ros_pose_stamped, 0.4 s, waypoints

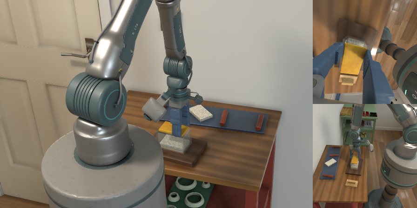R 344 -175 105, -13 4 -99, -93 34 14, 54. Camera -1108 -351 1165, 83 14 -54, 12 -99 -7
pose: {position: {x: 0.3443, y: -0.1749, z: 0.1046}, orientation: {x: 0.572, y: -0.817, z: -0.054, w: 0.042}}
gripper: {position: 0.0545}

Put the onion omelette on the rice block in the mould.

pose: {position: {x: 0.3446, y: -0.1751, z: 0.1045}, orientation: {x: 0.572, y: -0.818, z: -0.054, w: 0.042}}
gripper: {position: 0.0635}
